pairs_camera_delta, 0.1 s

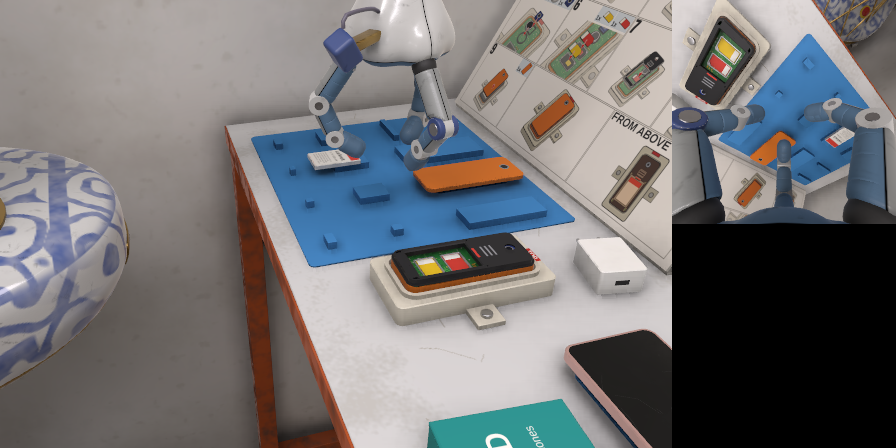R 51 -64 594, 1 86 52, -49 -45 75, 48, tips 0 -31 135, 28 16 135, -28 16 136. Camera 337, -1 -85 -52

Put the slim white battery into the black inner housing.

position x=-25 y=-18 z=+42 rotation rx=+0.3 ry=-3.6 rz=-1.8 grip=+1 thumb thumb_x=+0 thumb_y=-3 thumb_z=+0 index index_x=-2 index_y=-1 index_z=-3 middle middle_x=+2 middle_y=-1 middle_z=-3
